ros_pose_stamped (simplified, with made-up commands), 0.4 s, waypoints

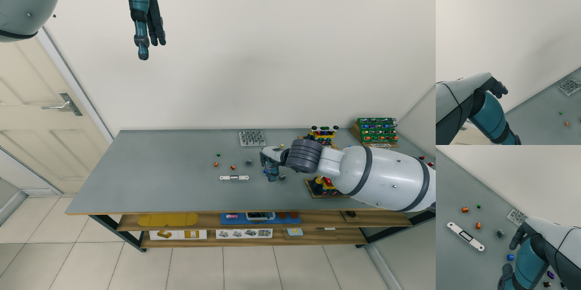R 597 -220 85, 0 0 -100, 99 11 0, 22, tips 24 28 133, 25 86 135, 8 54 92. L 655 159 553, 0 1 -100, -100 0 0, 119, tips 21 14 152, 30 -130 154, 6 -130 154. Base. Camera 188 -2 646, 72 -1 -70, -2 -100 0
right_pose: {position: {x: 0.5968, y: -0.2203, z: 0.0853}, orientation: {x: -0.666, y: -0.746, z: 0.000, w: 0.001}}
right_gripper: {position: 0.0220}
right_thumb: {thumb_x: 0.0243, thumb_y: 0.0275, thumb_z: 0.1330}
right_index: {index_x: 0.0252, index_y: 0.0856, index_z: 0.1352}
right_middle: {middle_x: 0.0084, middle_y: 0.0541, middle_z: 0.0925}
left_pose: {position: {x: 0.6554, y: 0.1589, z: 0.5527}, orientation: {x: -0.707, y: 0.707, z: 0.002, w: 0.001}}
left_gripper: {position: 0.1190}
left_thumb: {thumb_x: 0.0215, thumb_y: 0.0136, thumb_z: 0.1519}
left_index: {index_x: 0.0299, index_y: -0.1296, index_z: 0.1536}
left_middle: {middle_x: 0.0058, middle_y: -0.1301, middle_z: 0.1545}
base: {forward: 0.0000, left: 0.0000, turn_left: 0.000}

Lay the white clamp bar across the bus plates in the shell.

right_pose: {position: {x: 0.6127, y: -0.1056, z: 0.0656}, orientation: {x: -0.653, y: -0.757, z: 0.000, w: -0.002}}
right_gripper: {position: 0.0178}
right_thumb: {thumb_x: 0.0243, thumb_y: 0.0325, thumb_z: 0.1328}
right_index: {index_x: 0.0254, index_y: 0.0823, index_z: 0.1344}
right_middle: {middle_x: 0.0084, middle_y: 0.0541, middle_z: 0.0919}
left_pose: {position: {x: 0.6552, y: 0.1590, z: 0.5528}, orientation: {x: -0.707, y: 0.707, z: 0.002, w: 0.001}}
